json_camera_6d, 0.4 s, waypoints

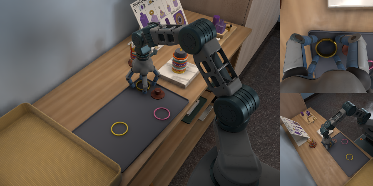R 16 -45 1225, 2 72 69, 13 69 -72, 81, tips 0 -50 157, 50 0 157, 0 50 157, -50 0 157. Base. Camera 843, -2 -72 -69
{"arm": {"position": [0.016, -0.045, 1.225], "rotation": [0.991, -0.104, 0.081, 0.131, 0.686, -0.715], "gripper": 0.081, "thumb": [0.000, -0.050, 0.157], "index": [0.050, 0.000, 0.157], "middle": [0.000, 0.050, 0.157], "ring": [-0.050, 0.000, 0.157]}, "base": [0.000, 0.000, 0.000]}

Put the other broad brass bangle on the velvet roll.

{"arm": {"position": [0.016, -0.044, 1.226], "rotation": [0.991, -0.103, 0.081, 0.130, 0.687, -0.715], "gripper": 0.064, "thumb": [0.000, -0.044, 0.157], "index": [0.042, 0.000, 0.157], "middle": [0.000, 0.042, 0.157], "ring": [-0.042, 0.000, 0.157]}, "base": [0.000, 0.000, 0.000]}
